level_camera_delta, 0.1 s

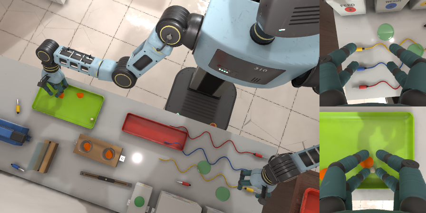R -440 1101 290, -16 87 -47, -95 0 32, 10, tips 19 -13 131, 19 13 131, -19 12 131, -19 -13 131. L 346 990 -103, -15 93 -34, -91 0 41, 53, tips 18 35 131, 19 -34 131, -19 -34 131, -19 35 131. Base. Camera 1136, 1 98 20, 100 -1 0

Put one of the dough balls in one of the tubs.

R502477506500500500502t500499500i500501500m500502499r500498500 L500500500500500500501t500500500i500499500m500500500r500501500 B500500500
